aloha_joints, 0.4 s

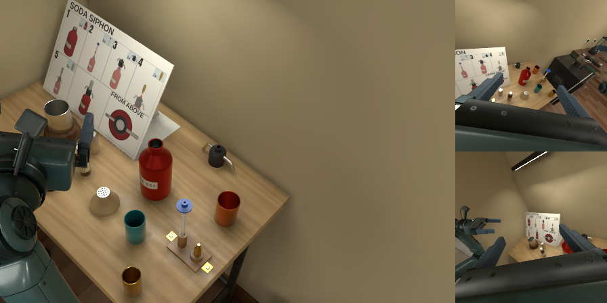R joints 27 68 39 139 -83 77 32, 341 -267 1358, 84 50 -22, 48 -86 -14, 110. L joints 60 12 -14 122 -117 98 16, 447 34 1300, 48 -78 -40, -82 -57 11, 110. Torso joints 461. Base. Camera 62 -622 1792, 63 19 -76, 43 -90 13
[1.042, 0.205, -0.247, 2.121, -2.037, 1.708, 0.275, 1.00, 0.469, 1.180, 0.674, 2.433, -1.451, 1.343, 0.552, 1.00, 0.461, 0.000, 0.000, 0.000]

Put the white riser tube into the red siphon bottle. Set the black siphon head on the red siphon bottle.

[1.043, 0.202, -0.252, 2.117, -2.041, 1.706, 0.275, 1.00, 0.465, 1.172, 0.677, 2.430, -1.452, 1.348, 0.545, 1.00, 0.461, 0.002, -0.002, -0.016]
